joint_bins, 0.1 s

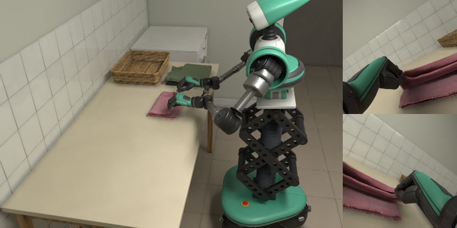R joints 24 46 -58 115 -48 -58 102, 526 -131 68, 73 9 -68, 68 -14 72, 0, tips 13 42 124, 22 52 126, 2 53 127, -13 47 121, -28 49 109. L joints 45 40 -81 110 -42 -68 106, 535 65 70, 73 -11 -67, -68 -9 -73, 0, tips 20 -39 125, 22 -55 127, 2 -49 126, -13 -47 122, -28 -49 109. Torso joints 266. Base. Camera 113 1726 1046, 21 -83 -52, -97 -22 -4

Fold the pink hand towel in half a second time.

125 126 127 126 119 126 134 0 128 128 128 128 128 128 128 128 128 128 128 128 128 128 128 127 128 126 125 121 129 132 0 128 128 128 128 128 128 128 128 128 128 128 128 128 128 128 128 128 128 128
